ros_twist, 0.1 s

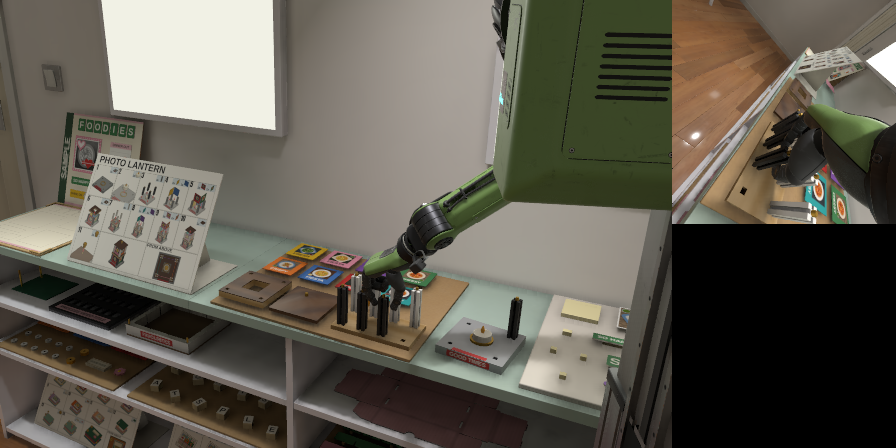R 259 -510 95, -8 -20 -98, 94 -34 -1, 15, tips 15 26 124, 15 68 126, 7 43 74, -10 40 66. Base. Camera 211 614 685, 12 -93 -35, -99 -14 1

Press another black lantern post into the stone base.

twist: {linear: {x: 0.000, y: 0.000, z: 0.000}, angular: {x: 0.00, y: 0.00, z: 0.00}}
gripper: {position: 0.009}
thumb: {thumb_x: 0.000, thumb_y: 0.010, thumb_z: 0.000}
index: {index_x: 0.000, index_y: -0.010, index_z: 0.000}
middle: {middle_x: 0.000, middle_y: 0.000, middle_z: 0.000}
ring: {ring_x: 0.000, ring_y: 0.000, ring_z: 0.000}
cmd_vel: {linear: {x: 0.000, y: 0.000}, angular: {z: 0.00}}
